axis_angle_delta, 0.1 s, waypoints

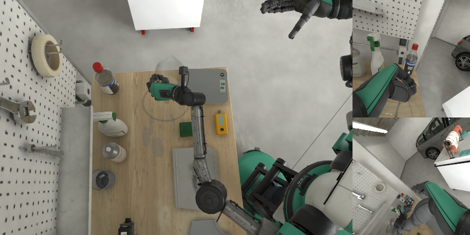R 525 -219 1417, 25 93 -25, 96 -28 -9, 96, tips 15 -12 123, 21 106 124, 4 106 125, -13 107 122, -28 104 102. L 773 49 1098, 64 -43 -64, -56 -83 0, 0, tips 15 -39 124, 21 -50 125, 4 -50 123, -13 -48 122, -28 -49 109. Camera 448 300 2047, 16 -18 -97, -75 -66 0

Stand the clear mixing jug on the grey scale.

right position: 0.0 0.1 0.0
left position: -4.0 -5.7 -0.2; rotation: -0.02 0.04 -1.00 4.0; thumb: 0.4 -2.8 -1.4; index: -0.1 1.9 -1.0; middle: 0.0 0.5 -0.2; ring: 0.2 0.5 -0.2; little: 0.0 0.0 0.0
